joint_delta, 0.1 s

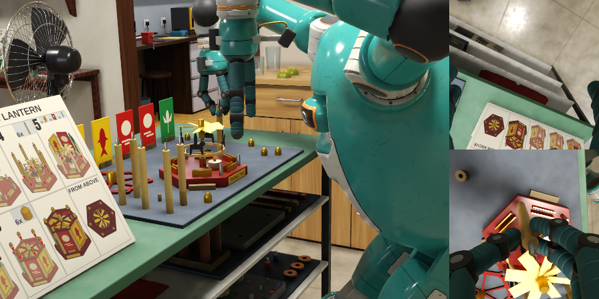R joints 118 89 -75 132 112 -86 -69, 365 -218 156, -6 4 -100, -74 66 8, 8, tips 0 -12 145, 12 14 146, -12 13 146. L joints 141 115 -84 129 -61 105 131, 327 354 254, 0 1 -100, 11 99 1, 126, tips 0 75 145, 12 -74 147, -12 -74 147. Torso joints 384. Base. Camera 355 1257 445, 0 -97 -26, -100 1 -4

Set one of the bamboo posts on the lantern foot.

R507501506496510492499519t500486500i500513500m500514500 B500500500
